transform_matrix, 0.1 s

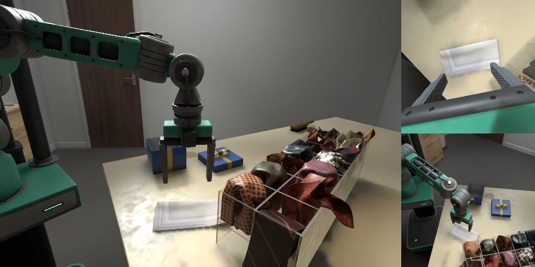R 478 357 1028, -1 -1 -100, 65 76 -1, 100. Camera 829 21 1321, -63 69 -34, 73 68 1
matrix: -0.764 0.645 -0.006 0.478 0.645 0.764 -0.009 0.357 -0.001 -0.010 -1.000 1.028; gripper: 0.100

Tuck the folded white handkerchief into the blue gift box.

matrix: -0.765 0.644 0.000 0.480 0.644 0.765 -0.002 0.359 -0.001 -0.001 -1.000 0.978
